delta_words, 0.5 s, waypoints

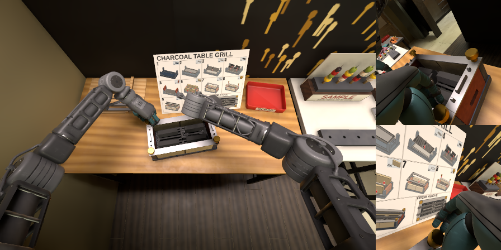R 95 696 378, 3 100 2, 76 -3 65, 36, tips 15 21 124, 24 73 126, 6 72 125, -10 41 66. L -177 697 327, 1 100 -2, -92 2 39, 36, tips 16 -21 125, 23 -72 126, 6 -72 125, -10 -40 65. Base. Head 1 66. Camera 824, 0 91 40, 100 0 0

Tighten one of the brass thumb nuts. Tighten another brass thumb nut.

R right 0 close 1i500500500m500500500r500500500 L left 1 up 1 near 1 tipaway 1 ccw 54 open 1t500500500i500500500m500500500r500500500 B500500500 E500500
